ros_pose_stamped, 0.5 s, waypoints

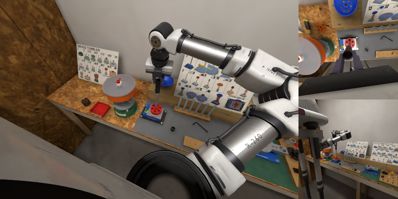R 647 143 311, 16 4 -99, 16 -99 -1, 26. Base. Camera 241 28 670, 60 24 -77, 37 -93 0
pose: {position: {x: 0.6468, y: 0.1425, z: 0.3115}, orientation: {x: -0.994, y: -0.078, z: -0.081, w: 0.014}}
gripper: {position: 0.0259}
base: {forward: 0.0000, left: 0.0000, turn_left: 0.000}

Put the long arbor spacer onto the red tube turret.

pose: {position: {x: 0.6476, y: 0.1426, z: 0.2262}, orientation: {x: -0.994, y: -0.078, z: -0.081, w: 0.014}}
gripper: {position: 0.0206}
base: {forward: 0.0000, left: 0.0001, turn_left: 0.000}
